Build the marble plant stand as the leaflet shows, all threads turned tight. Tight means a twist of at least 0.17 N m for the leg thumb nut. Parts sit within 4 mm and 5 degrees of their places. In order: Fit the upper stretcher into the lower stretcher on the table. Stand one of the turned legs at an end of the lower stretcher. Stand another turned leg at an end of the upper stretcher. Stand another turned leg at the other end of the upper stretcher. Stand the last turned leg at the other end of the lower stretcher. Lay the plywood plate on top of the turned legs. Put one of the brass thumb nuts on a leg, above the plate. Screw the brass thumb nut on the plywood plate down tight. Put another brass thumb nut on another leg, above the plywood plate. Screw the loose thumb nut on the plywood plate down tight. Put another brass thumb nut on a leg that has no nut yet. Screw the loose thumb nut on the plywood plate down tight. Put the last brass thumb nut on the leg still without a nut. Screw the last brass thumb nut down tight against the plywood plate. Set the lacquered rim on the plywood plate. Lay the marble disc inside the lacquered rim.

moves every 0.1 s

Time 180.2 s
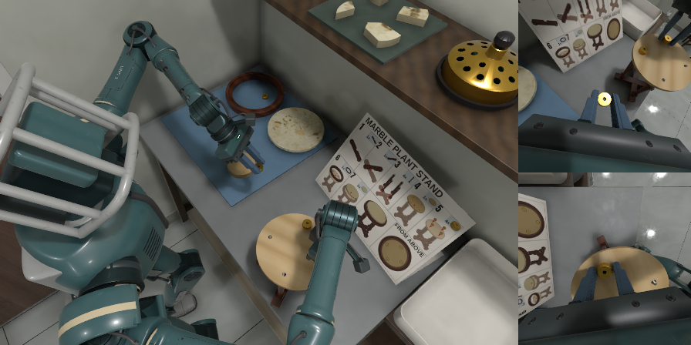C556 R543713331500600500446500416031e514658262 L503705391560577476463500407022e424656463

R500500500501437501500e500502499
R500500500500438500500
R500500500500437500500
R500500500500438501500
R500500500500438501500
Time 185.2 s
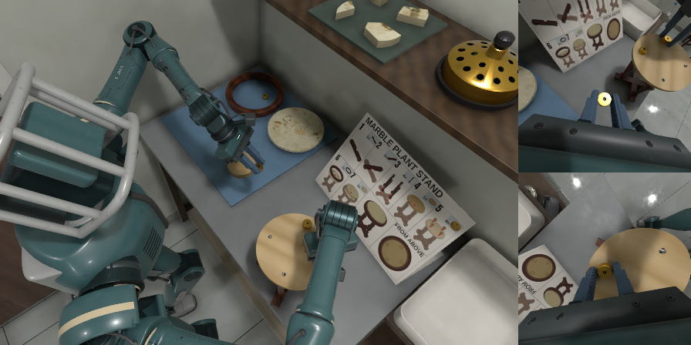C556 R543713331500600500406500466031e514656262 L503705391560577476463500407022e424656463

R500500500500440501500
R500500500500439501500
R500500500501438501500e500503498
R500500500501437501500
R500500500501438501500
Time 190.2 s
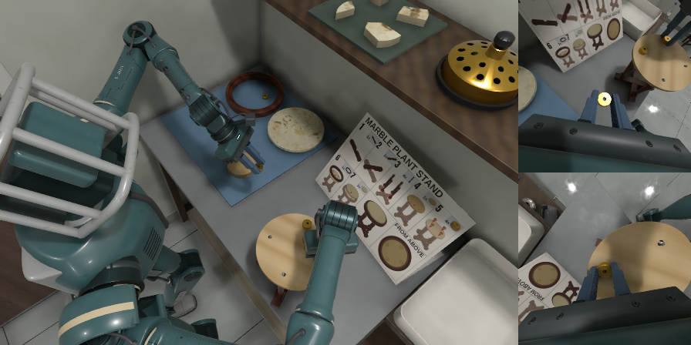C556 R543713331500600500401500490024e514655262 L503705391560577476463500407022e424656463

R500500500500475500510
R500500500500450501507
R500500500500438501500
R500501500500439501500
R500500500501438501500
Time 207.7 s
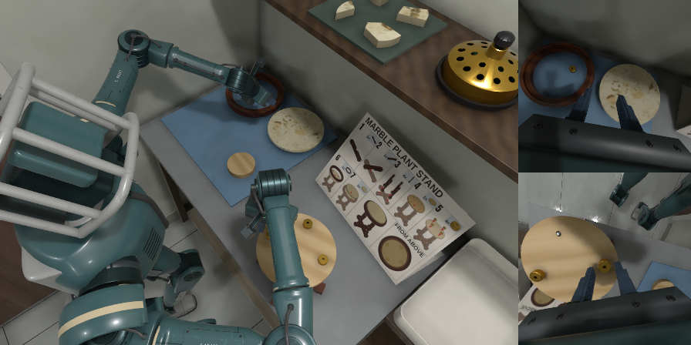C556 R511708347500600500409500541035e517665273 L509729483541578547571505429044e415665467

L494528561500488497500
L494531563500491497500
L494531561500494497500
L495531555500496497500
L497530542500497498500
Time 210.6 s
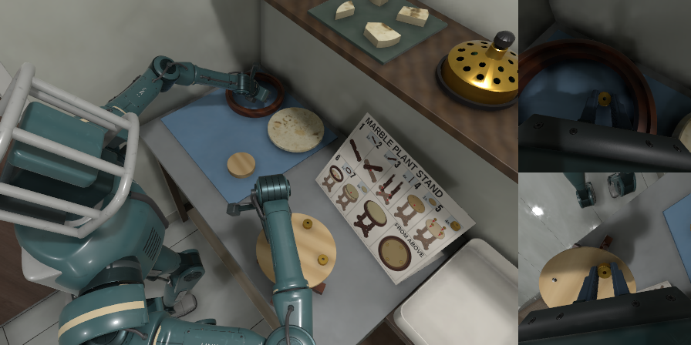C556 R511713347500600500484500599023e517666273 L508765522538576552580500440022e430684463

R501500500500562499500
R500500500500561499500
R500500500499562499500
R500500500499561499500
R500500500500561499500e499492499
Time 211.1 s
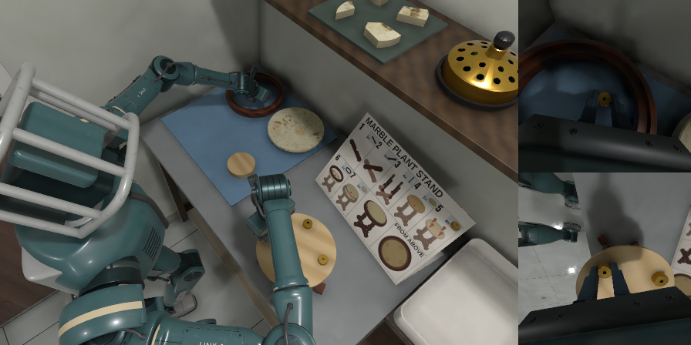C556 R511713347500600500581500559023e517664273 L508765522538576552580500440022e430684463

R500500499500562499500
R500500499500561499500
R500500500500561499500
R501500500499561499500e498490500
R501500500499562499500
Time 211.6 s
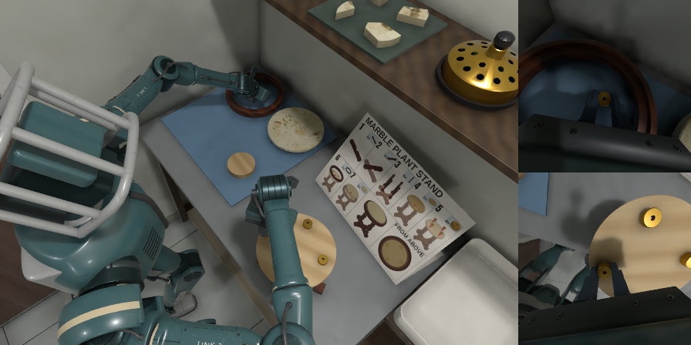C556 R511713347499600500589501454023e516660272 L508765522538576552580500440022e430684463

R500500500499561498500
R500500500499561498500
R500500500499561498500
R500500499499562499500
R500500499499561499500e497488501
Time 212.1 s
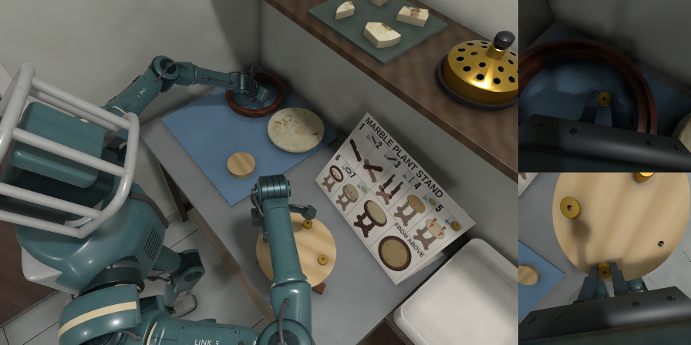C556 R511713347500600500499500400023e516656272 L508765522538576552580500440022e430684463

R501500499499560499500
R501500500499562499500
R500501500499557499500
R500501500499537499500
hold
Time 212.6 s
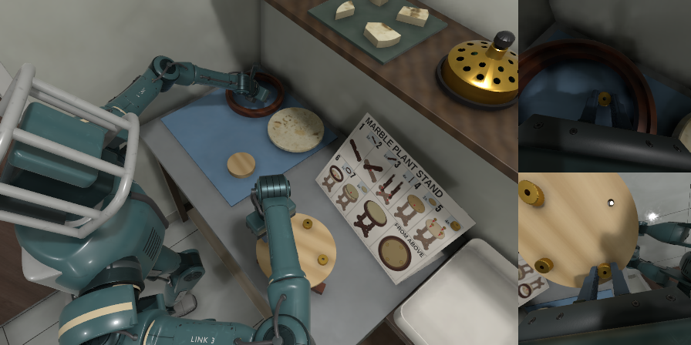C556 R511713347500600500417500444023e514652273 L508765522538576552580500440022e430684463

hold
R500500499500500500500
hold
R501500500500496500510
R501500500500475500508 L500496500
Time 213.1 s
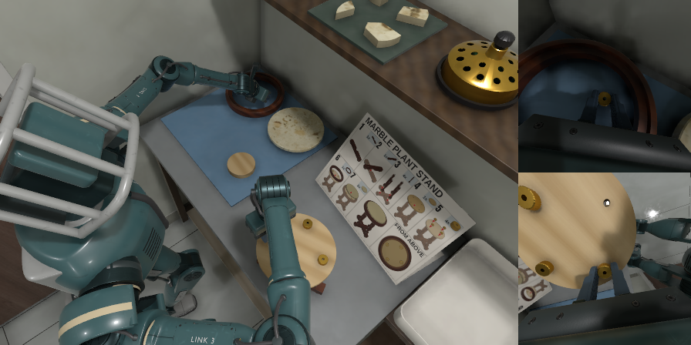C556 R511713347500600500416500446023e514652272 L508765522538576552580500440022e430684463

R500500500500452500500 L500491500
R500500500500441501500 L501481498498499498500
R500500500500438501500 L501472495494496496500
R500500500500438501500e502507500 L504466488485490492500
R499500500500438500500 L507464480475484488500
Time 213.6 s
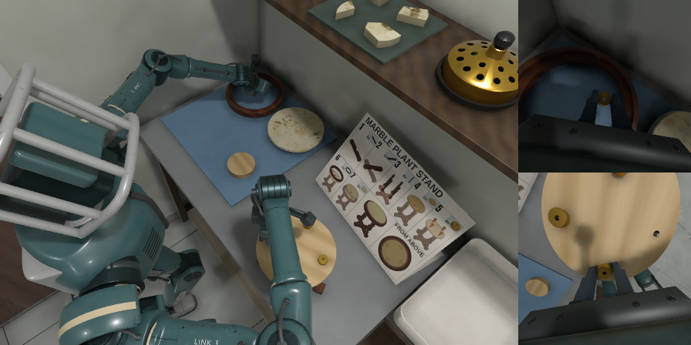C556 R511713347500600500501500400031e516656272 L509755519540579547584489447022e425679465

R500500500500438500500 L511466472467478486500
R500500500500437501500 L514469466463474486500
R500500500500437501500 L517472463461471488500e504491500
R500500500500438501500 L518474462460469491500e509492497
R500500500500438501500 L518477460460468496500e515494495
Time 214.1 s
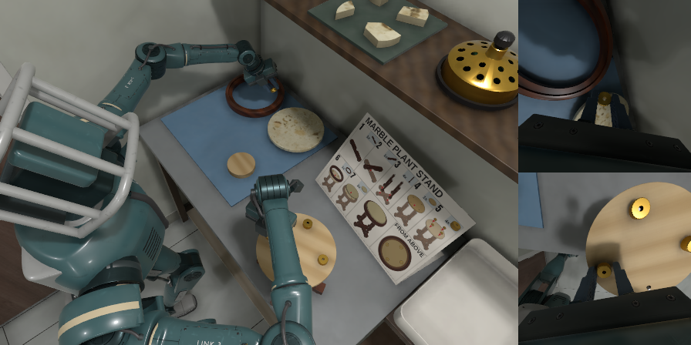C556 R511713347500600500590500457031e517660272 L516739502545589512588454511022e425674465

R500500500500437501500e500503500 L518479459460466499500e517495495
R500501500500437501500 L519481458461464502500e518495494
R500500500501437501500 L518481457462463506500e518496493
R500499500501438501500 L518483457463462509500e520496493
R500500500500438501500 L517485457464461512500e517495492
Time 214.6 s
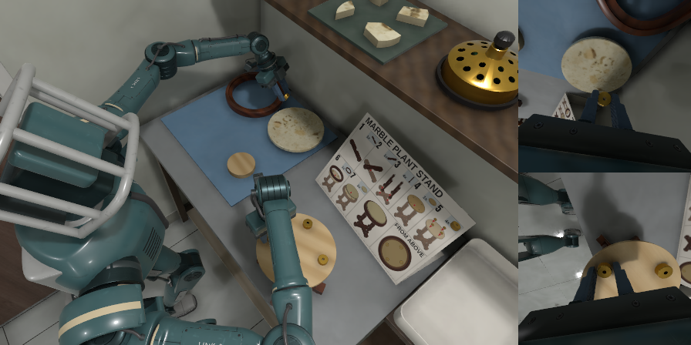C556 R511713346500600500577500563031e517662272 L526728480542588479556493583022e434671462

R501500500500438500500 L515486457466460514500e514494494
R500501500500438501500 L513486456467458516500e509493496
R500500500500438501500 L511487456468458518500e506493497
R500500500500438501500 L509487457469458520500e504491497
R500500500500437500500 L506488457470457521500e500489499
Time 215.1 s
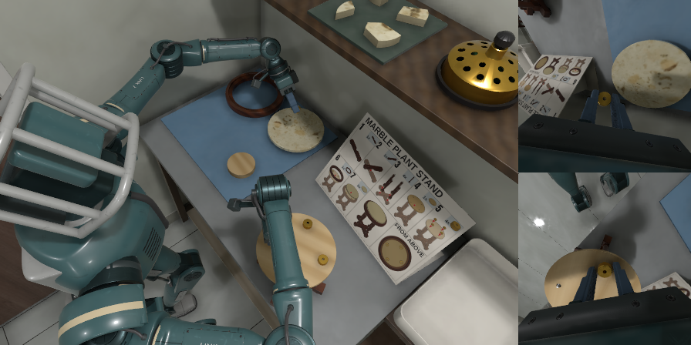C556 R511713347500600500477500597031e517665272 L532721458539583461479550584022e438667460

R500500500500438500500 L503488456472457521500
R500500500500438501500 L498488457473457522500
R500500500500446501488 L494487458474457522500
R500500500500487500500 L490487459475456521500e485480503
R500499500500532499500 L486486459475456521500e482475502
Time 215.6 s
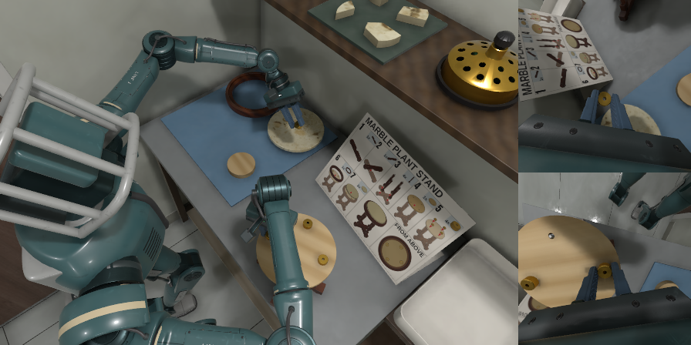C556 R511713347500600500410500543026e518668273 L532716437541579455419555523022e434660461

R500499500500556499500 L480485460476457520500
R500499500500560499500 L475484462477458519500
R500500500500561499500 L469484462477459518500e474471499
R500500500500562499500 L466484465478461516500e474468495
R500500500500562499500 L470487472482469513500e477475495
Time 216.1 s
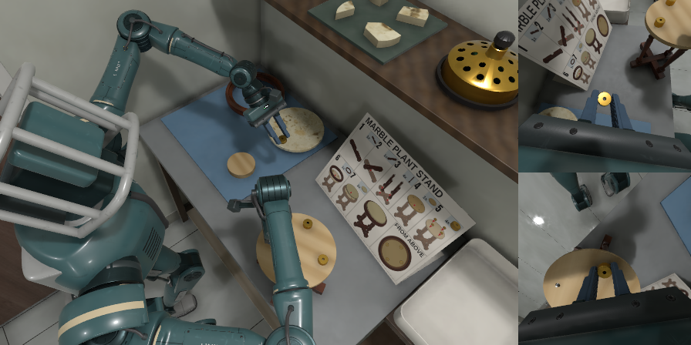C556 R511713347500600500498500600024e517666272 L517707416550577460425514435022e421645460

R500500500500562499500 L478491481487479509500e483488498
R500500500500562499500e499492499 L489495491493489505500e492497500
R500500500500563499500 L496498497
R500500500500562499500
R500500500500562499500
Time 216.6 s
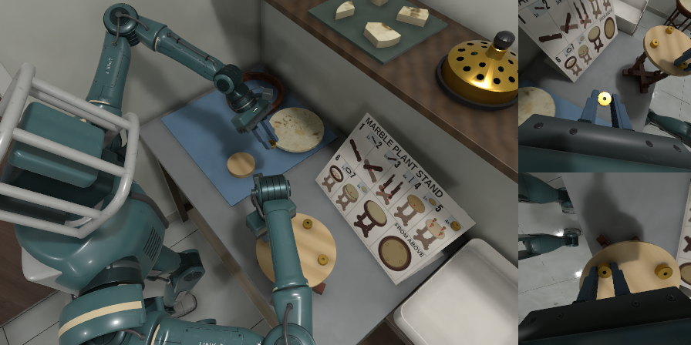C556 R511713347500600500589500546024e517663272 L511705411551576461440500420022e416641460

R500500500500563499500e499493499
R500500500500562499500
R500500500500562499500
R501500500500562499500e498491500
R501500500499563498500
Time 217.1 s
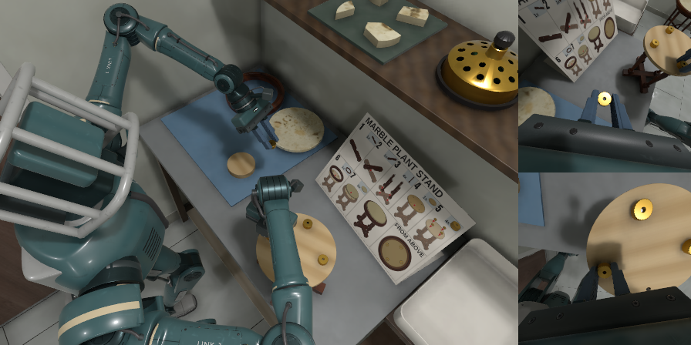C556 R511713347499600500580501440024e516660272 L511705411551577461440500420022e416641460

R500500500499563498500
R500500499499563499500
R500500499500562499500
R500500499499562499500e498490501
R500500500499563499500
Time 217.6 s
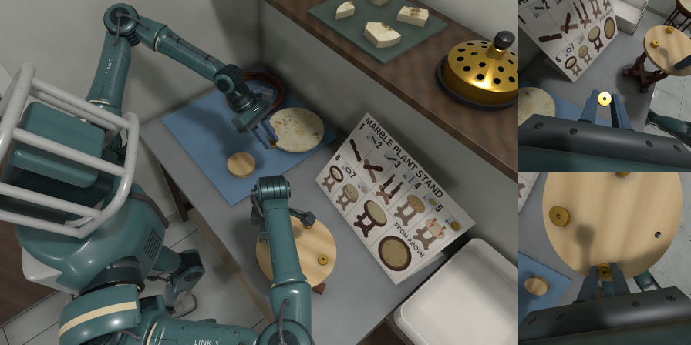C556 R511713347500600500481500402024e516656272 L511705411551576461440500420022e416641460

R500500500500563499500
R500500500500559499500
R500500500500540500500
R500500500500517500500
hold
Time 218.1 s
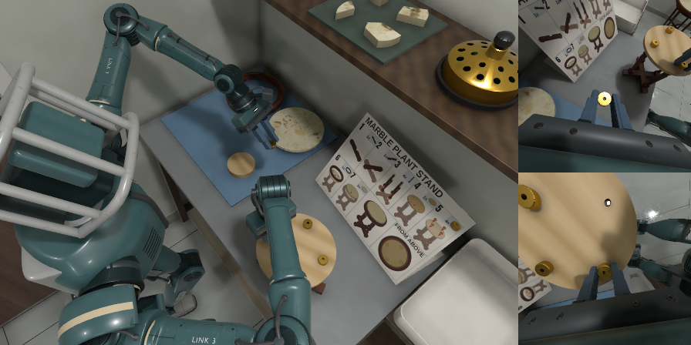C556 R511713347500600500416500446024e515653272 L511705411551577461440500420022e417641460

hold
R500500500500475500510
R500500500500450500507e501504499
R500500500500438501500
R500499500500439501500
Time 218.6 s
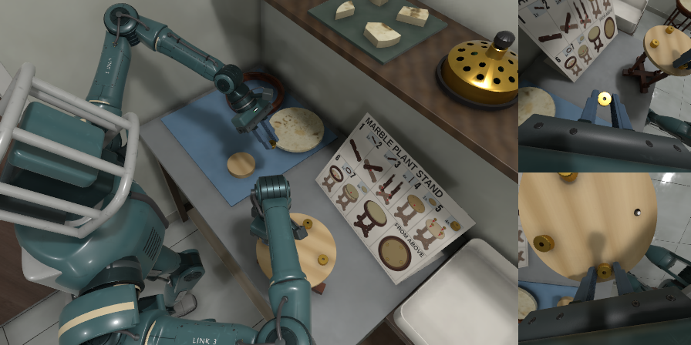C556 R511714347500600500448500415031e515654272 L511705411551577461440500420022e416641460

R500499500500438501500
R500500500500437501500
R500500500500437501500
R500500500501437501500e501506499
R501500500501437501500
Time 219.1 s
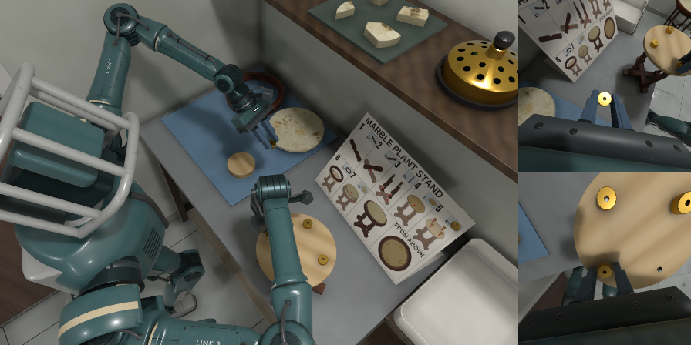C556 R511713347500600500563500423031e516659272 L511705411551577461440500420022e416641460

R500500500500438500500
R500500500500438500500
R500500500500437501500
R500500500500437501500
R500500500500439501500e500502500
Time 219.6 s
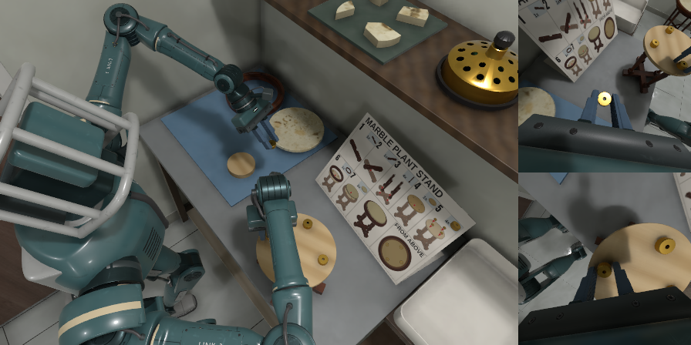C556 R511713347500600500597500523031e517663272 L511705411551577461440500420022e416641460

R500500500500438501500
R500499500500438501500
R500499500500438501500
R500500500500438501500
R500500501501438501500
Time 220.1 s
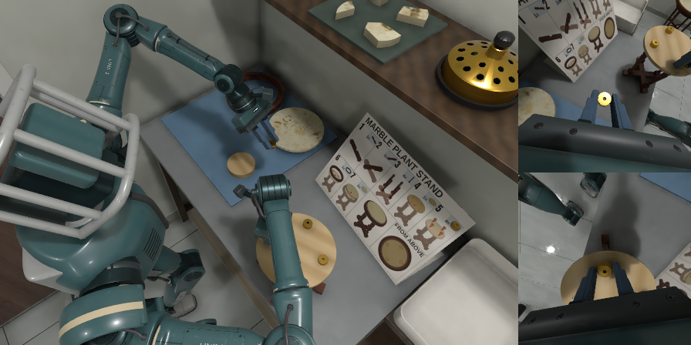C556 R511713347500600500521500598031e517665272 L511705411551576461440500420022e416642460

R500500500500438500500
R500500500500437500500e500501501
R500500500500438501500
R500500500500438501500
R500500500500446500488
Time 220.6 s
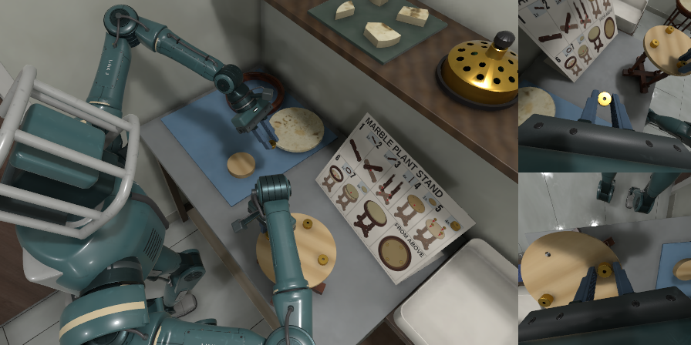C556 R511713347500600500422500562031e517668273 L511705411551576461440500420022e416642460

R500500500500487500500
R500500500500533500500
R500500500500557500500
R500500500500562499500e499491499
R500500500500562499500
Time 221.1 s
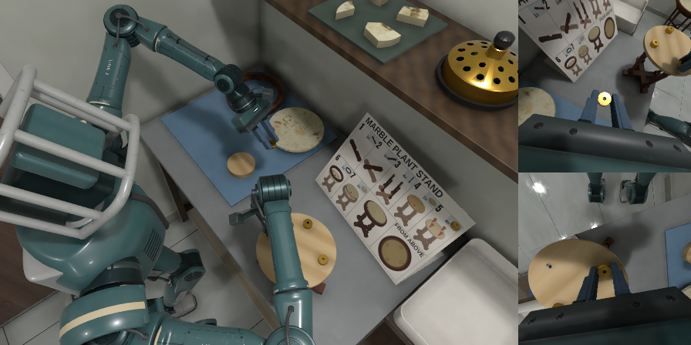C556 R511713347500600500456500590024e517667273 L512705411551576461440500420022e416642460

R500500500500563499500
R500500500500563499500
R500500500500563499500
R500500500500563499500
R500500500500561500500
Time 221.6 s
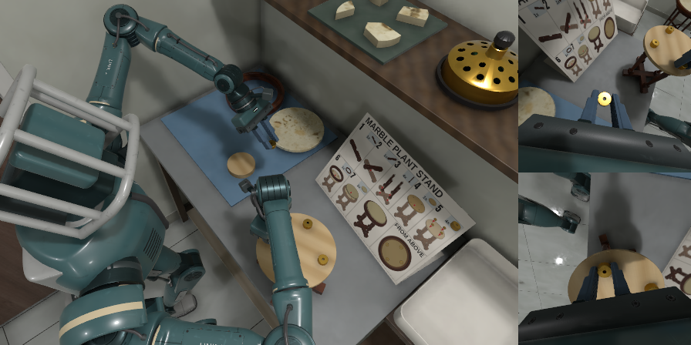C556 R511713347500600500562500578024e517664272 L511705411551577461440500420022e416642460

R500500500500562500500e499492499
R500500500500563499500
R500500500500563499500
R500500500500563499500
R500500500500563499500
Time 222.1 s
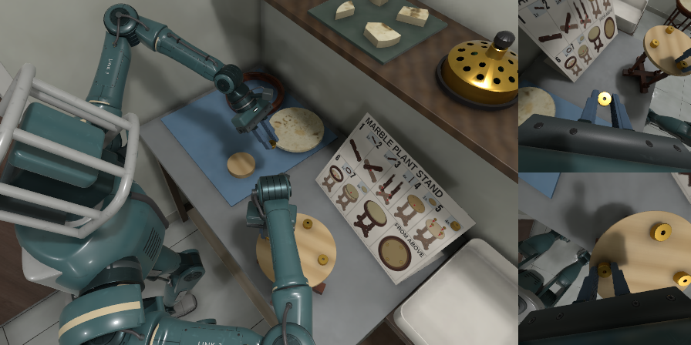C556 R511713347499600500598501478024e517661272 L511705411551577461440500420022e416642460

R500500500500562499500e498490500
R500500500499563499500
R501500500499562499500
R501500500499562499500
R500500500499563498500
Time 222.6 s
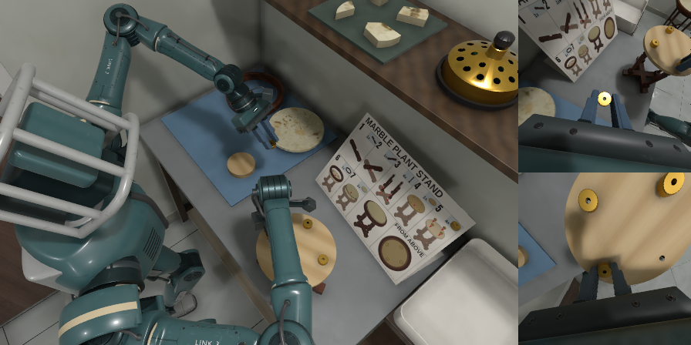C556 R511713347499600500523501403024e516657272 L511705411551577461440500420022e416642460

R500500499499563498500
R500500499499562499500e498490501
R500500499500562500500
R500500500500558499500
R500500500500537499500
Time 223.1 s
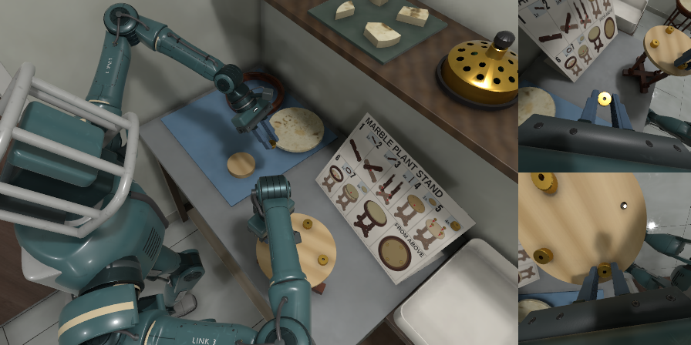C556 R511713347500600500431500428023e515653272 L511705411551576461440500420022e417641460

R500500500500515500500
hold
hold
R500500500500475501510
R500500500500450501508
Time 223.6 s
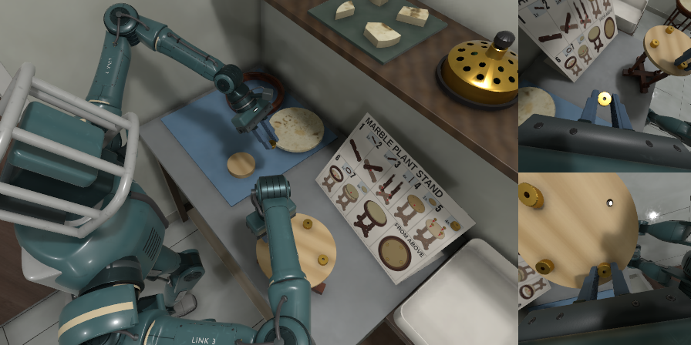C556 R511713347500600500424500436023e515653272 L511705411551577461440500420022e417641460

R500500500500439501500e501505500
R500500500500438500500
R500500500500437500500
R500500500500438501500
R500500500500437501500
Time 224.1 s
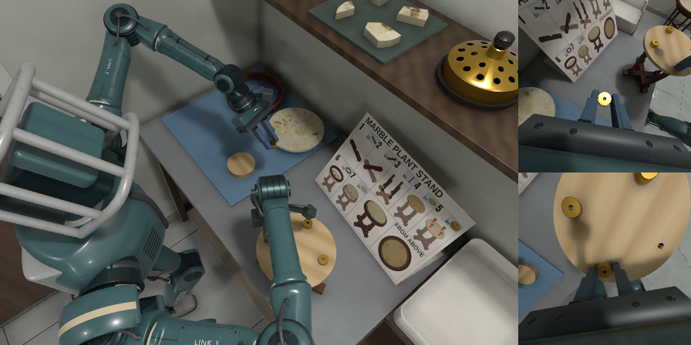C556 R511713347500600500523500403031e516657272 L511705411551577461440500420022e416641460

R500500500500438501500
R500500500500438501500
R500500500500438501500
R500500500501437500500e501505500
R500500500500438500500
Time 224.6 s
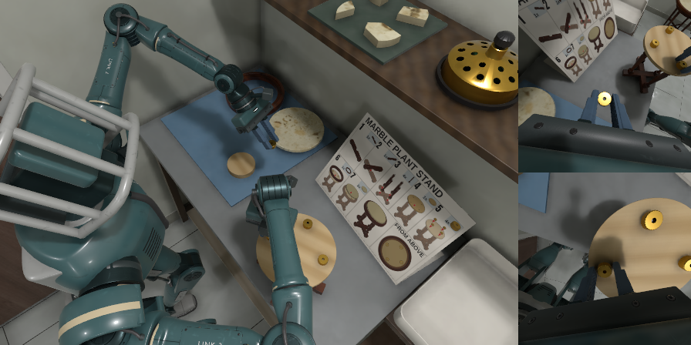C556 R511713347500600500598500479031e517661272 L511705411551576461440500420022e416641460

R500500500500438501500
R500500500500437501500
R500500500500438501500
R500500500500438501500
R500500500500438501500e500502500
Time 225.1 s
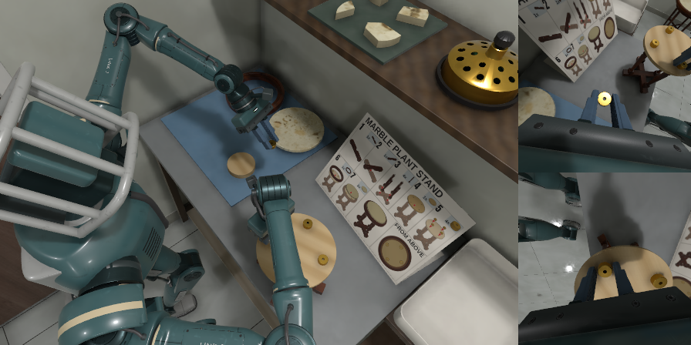C556 R511713347500600500562500578031e517665272 L511705411551577461440500420022e417641460

R500500500500438501500
R500499500500438500500
R500500501500437501500
R500500500500437501500
R500500500500437501500
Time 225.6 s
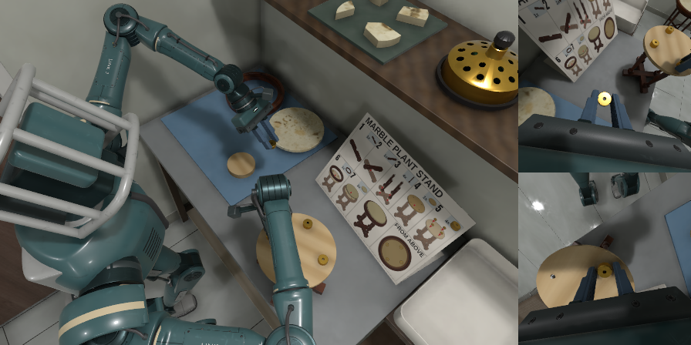C556 R511713347500600500467500594031e518667273 L511705411551577461440500420022e416642460

R499500500500437501500
R499500500500446500488e500500500
R500500500500488500500
R500500500500533500500
R500500500500557500500
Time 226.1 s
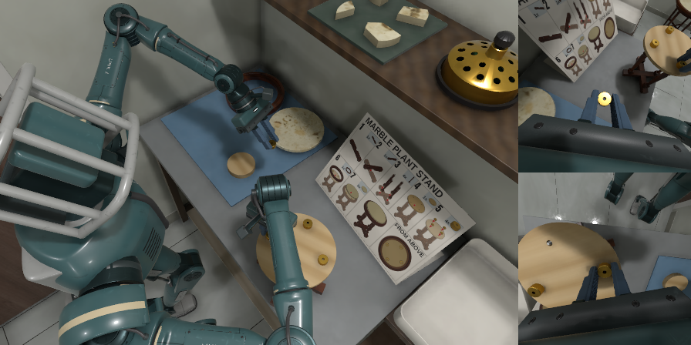C556 R511713347500600500422500563024e518668273 L511705411551577461440500420022e416641460

R500500500500561499500
R500500500500562499500
R500500500500562499500e499492499
R500500500500562499500
R500500500500562499500
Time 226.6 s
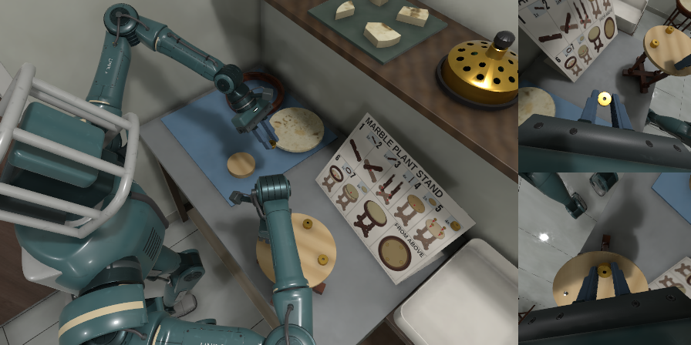C556 R511713347500600500522500598024e517665273 L511705411551577461440500420022e416641460

R500500500500562499500
R500500500500562499500
R500500500500562499500
R500500500500563499500e499493499
R500500500500562499500
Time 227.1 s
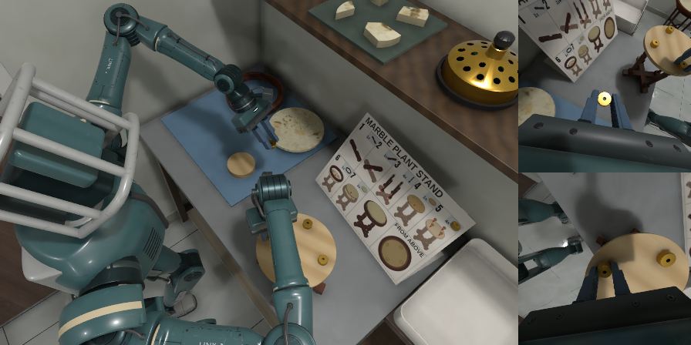C556 R511713347499600500597501523024e517663272 L511705411551577461440500420022e416641460

R500500500500562498500
R500500500500562498500e498491499
R500500500500563499500
R500500500500563499500 L500499500
R500500500499562499500
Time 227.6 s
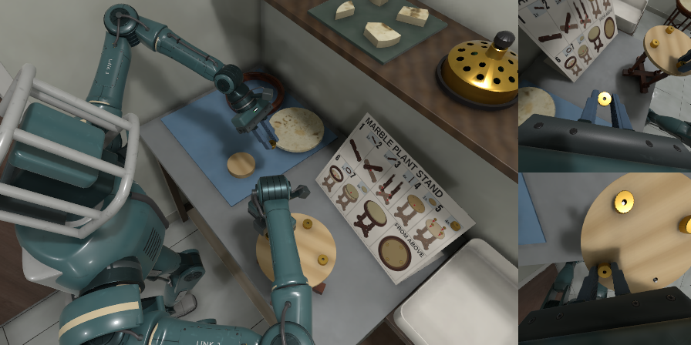C556 R511713347500600501563501422024e516659272 L511705411551577461440500420022e416642460

R500500499499562499500
R500500499499563499500e498490501
R500500500499563499500
R500500500499562499500
R500500500500562499500
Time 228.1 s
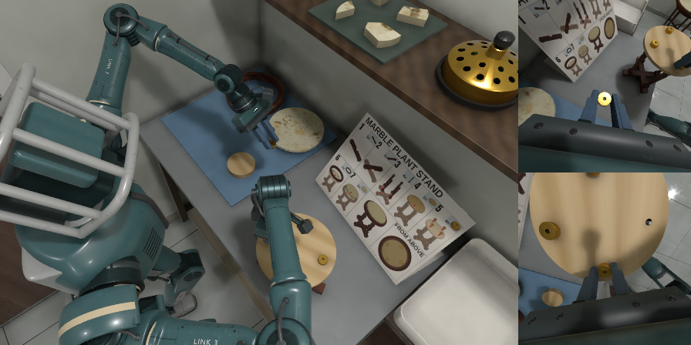C556 R511713347500600500457500410024e515655272 L511705411551577461440500420022e416641460

R500500500500558499500
R500500500500537500500
R500500500500514500500
hold
hold
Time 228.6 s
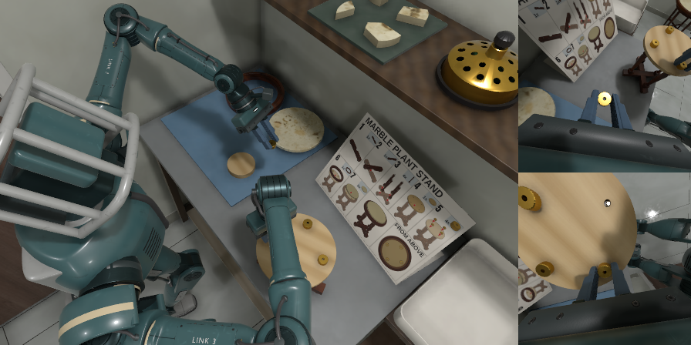C556 R511713347500600500416500446024e515653272 L511705411551577461440500420022e416641460

R500500500500475500510e500500500
R500500500500450500507
R500500500500439501500
R500500500500438501500
R500500500501438501500
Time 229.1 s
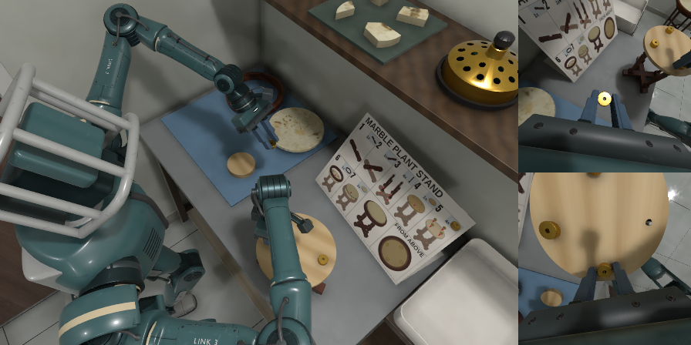C556 R511713347500600500468500405031e516656272 L511705411551577461440500420022e416641460

R500500500501438501500
R500500500500438501500e501504500
R500500500500438500500
R500500500500437500500
R500500500500438501500
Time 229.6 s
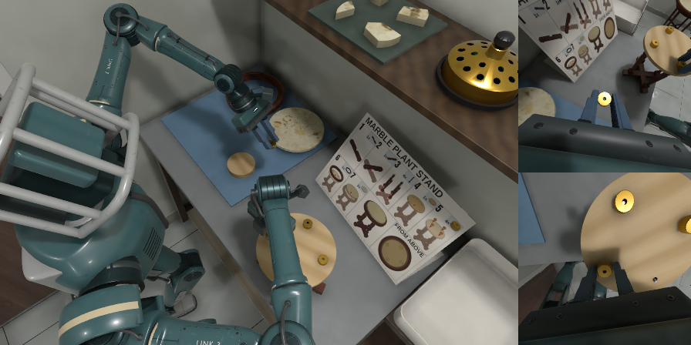C556 R511713347500600500579500438031e516659272 L511705411551576461440500420022e416641460

R500500500500438501500
R500500500500438501500
R500500500500437501500
R500499500500438501500
R499500500500437501500e501504500
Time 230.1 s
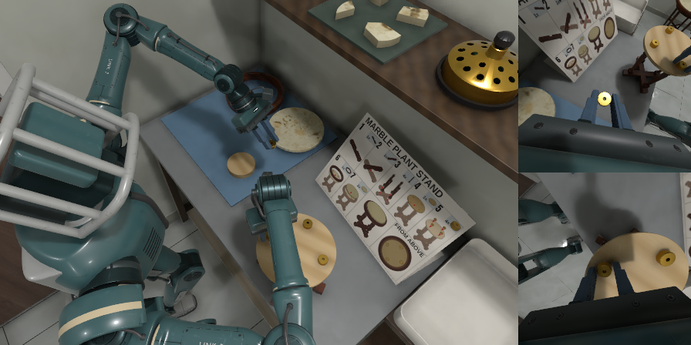C556 R511713347500600500590500543031e517664272 L511705411551577461440500420022e416641460

R500500500500437501500
R500500501501438501500
R500500500501438501500
R500500500500438500500
R500500500500438500500
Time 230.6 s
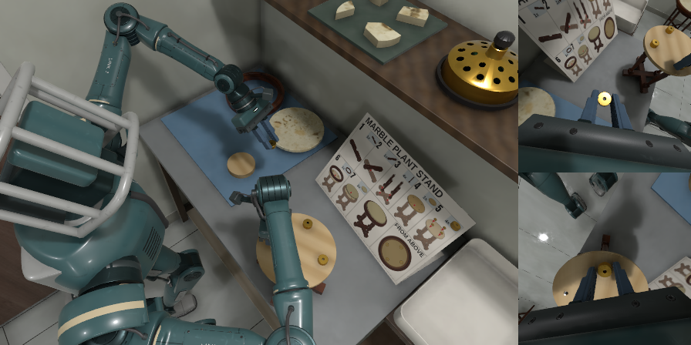C556 R511713347500600500500500600031e517666272 L511705411551577461440500420022e417641460

R500500500500438501500e500502501
R500500500500438501500
R500499500500437500500
R500500500500446500488
R500500500500487500500
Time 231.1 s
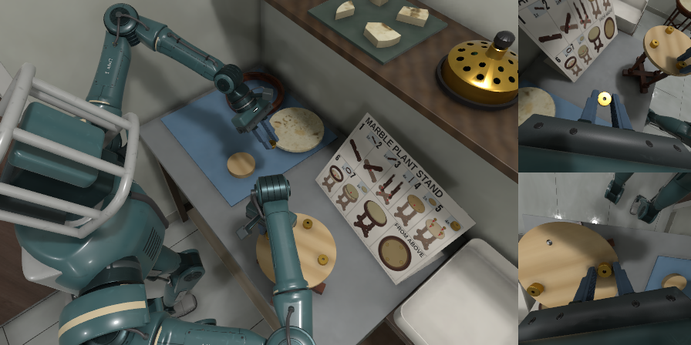C556 R511713347500600500411500546031e518668273 L511705411551577461440500420022e416641460

R500500500500532500500
R500500500500556500500e499492501
R500500500500562499500
R500500500500562499500
R500500500500561499500
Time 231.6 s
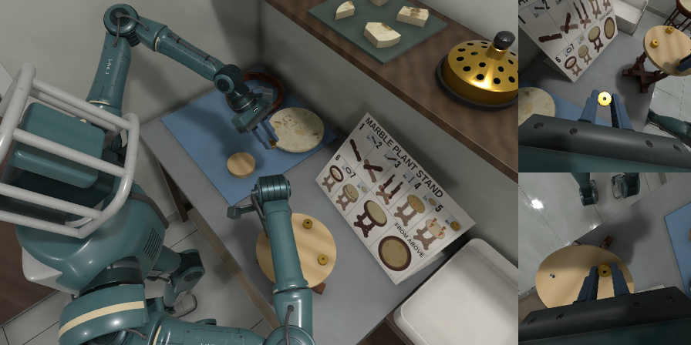C556 R511713347500600500476500597023e517666272 L511705411551577461440500420022e416642460

R500500500500561499500
R500500500500560499500
R500500500500561499500
R500500500500562499500e499492500
R500500500500562499500
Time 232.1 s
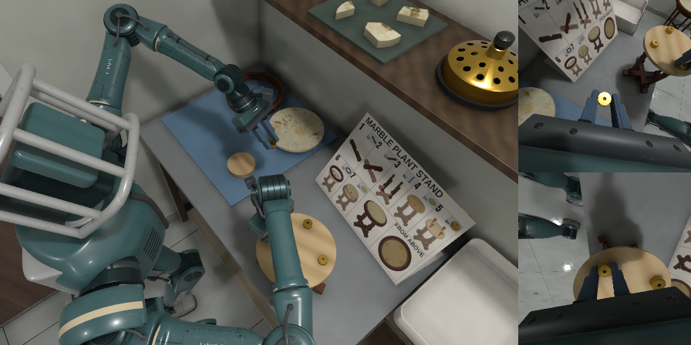C556 R511713347500600500575500566023e517664272 L511705411551576461440500420022e416642460

R500500500500556499500
R500500500500536499500
R500500500500514500500
hold
hold
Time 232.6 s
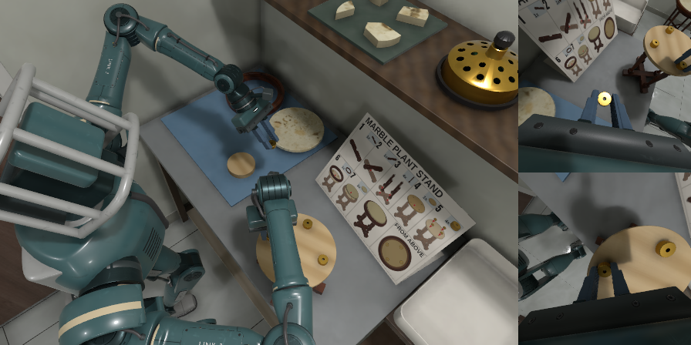C556 R511713347500600500599501517023e517663272 L511705411551577461440500420022e416641460

R500500500500512499500
R500500500500523499500
R500500500500529499500
R500500500500529499500
R500500500500529499500e499494499
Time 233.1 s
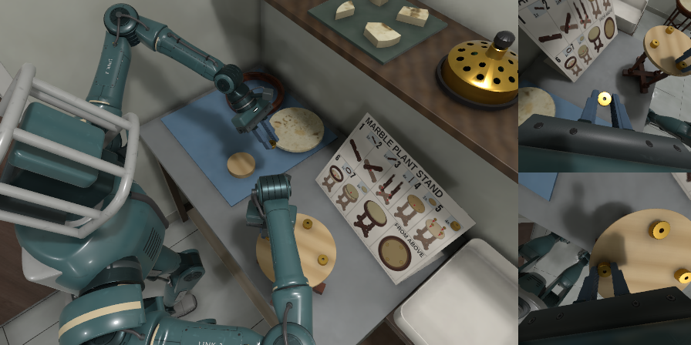C556 R511713347500600500598500480023e517662272 L511705411551577461440500420022e416641460

R500500500500529499500
R500500500500530499500
R500500500500530499500
R500500500500529499500
R500500500500529499500
